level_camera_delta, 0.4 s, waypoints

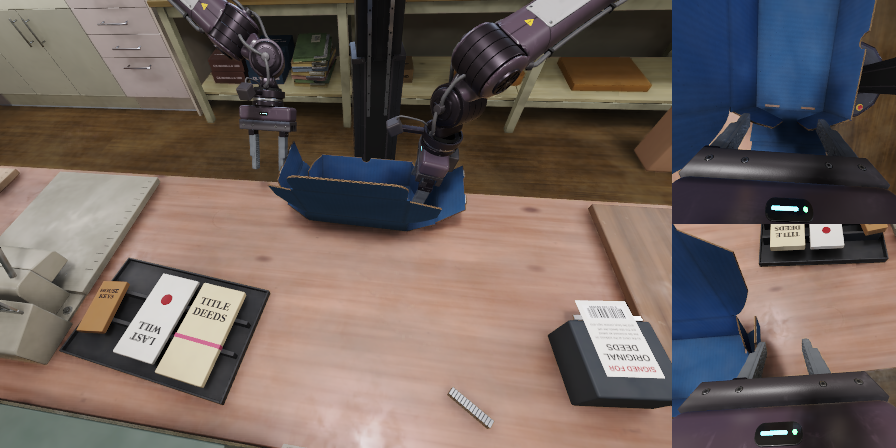R -181 476 529, -11 82 -56, -98 0 19, 50. L 137 508 467, -18 98 4, 20 0 98, 96. Base. Camera 1390, -5 80 60, 100 7 0

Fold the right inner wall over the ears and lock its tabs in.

R517491496500500500501 L494511506500498497453 B500500500
